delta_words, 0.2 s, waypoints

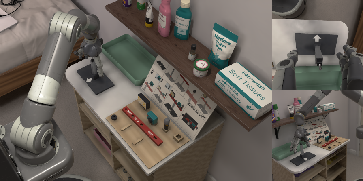R -235 1247 1261, -4 100 6, -57 -7 82, 133, tips 0 -79 181, 30 91 178, 0 77 182, -30 91 178. Camera 1371, 0 76 65, 100 0 0

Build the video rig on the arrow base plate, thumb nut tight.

R up 5 open 15t500495495i500491500m500505495r500491500
